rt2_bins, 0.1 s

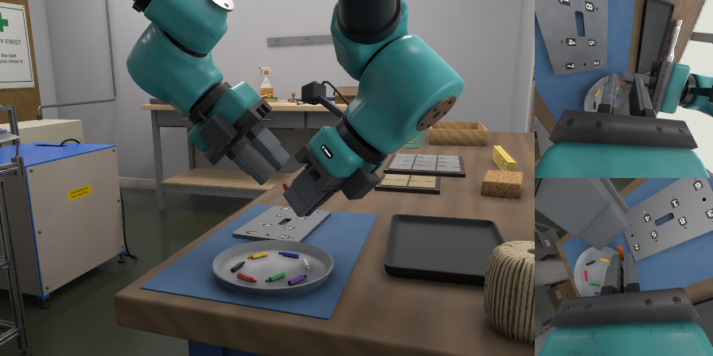R 718 -32 68, -13 67 -73, 98 0 -18, 5. L 720 19 107, 35 -59 -73, 12 -74 66, 22. Camera 249 -349 224, 77 60 -22, 62 -79 -2

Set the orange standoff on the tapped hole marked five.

0 128 128 128 128 128 128 254 128 127 127 128 128 128 220
